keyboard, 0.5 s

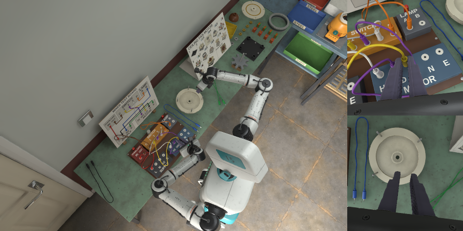R 246 1635 873, -14 98 11, 63 1 78, 20. L 113 1741 561, -41 71 57, 81 0 59, 11. Base. Camera 1825, 4 92 39, 100 -5 0

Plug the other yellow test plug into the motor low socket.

L> d2 f2 w13 x11
